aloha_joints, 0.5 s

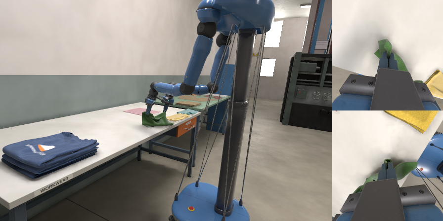R joints -22 1 93 -5 -81 85, 474 -81 906, 25 0 -97, -87 -45 -22, 5. L joints -18 11 81 -5 -78 33, 538 83 907, 24 0 -97, 24 -97 6, 7. Torso joints 835. Base. Camera -317 1426 1266, 45 -87 -20, -88 -47 7
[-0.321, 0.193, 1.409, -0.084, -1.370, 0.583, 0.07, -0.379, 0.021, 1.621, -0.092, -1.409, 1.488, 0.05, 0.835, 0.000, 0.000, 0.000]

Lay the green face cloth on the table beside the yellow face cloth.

[-0.324, 0.333, 1.097, -0.095, -1.175, 0.604, 0.08, -0.308, 0.118, 1.393, -0.078, -1.255, 1.426, 0.00, 0.835, 0.000, 0.000, 0.000]
